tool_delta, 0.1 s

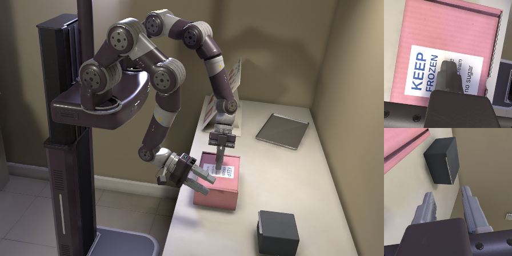R 110 733 1010, 89 32 -33, 33 -94 -4, 40. L 158 765 1175, -6 88 -46, -99 0 13, 0. Base. Camera 1667, 4 46 89, 100 -8 0

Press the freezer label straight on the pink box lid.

R500500501500500500500 L498503505500500500500 B500500500
